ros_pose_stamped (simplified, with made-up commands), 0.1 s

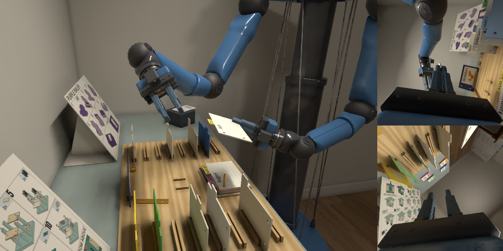R 658 -225 292, 42 74 -52, -55 67 51, 28. L 411 -143 201, 27 -91 30, 16 -26 -95, 2. Base. Camera 1171 103 489, -82 -45 -36, -49 87 1
right_pose: {position: {x: 0.6581, y: -0.2254, z: 0.2922}, orientation: {x: -0.182, y: 0.853, z: 0.366, w: 0.325}}
right_gripper: {position: 0.0285}
left_pose: {position: {x: 0.4106, y: -0.1430, z: 0.2013}, orientation: {x: -0.063, y: 0.589, z: -0.792, w: 0.148}}
left_gripper: {position: 0.0023}
base: {forward: 0.0000, left: 0.0000, turn_left: 0.000}

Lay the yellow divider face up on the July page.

right_pose: {position: {x: 0.6899, y: -0.2350, z: 0.2616}, orientation: {x: -0.220, y: 0.862, z: 0.303, w: 0.341}}
left_pose: {position: {x: 0.3992, y: -0.1473, z: 0.1742}, orientation: {x: -0.111, y: 0.621, z: -0.764, w: 0.132}}
left_gripper: {position: 0.0001}
base: {forward: 0.0000, left: 0.0002, turn_left: 0.000}
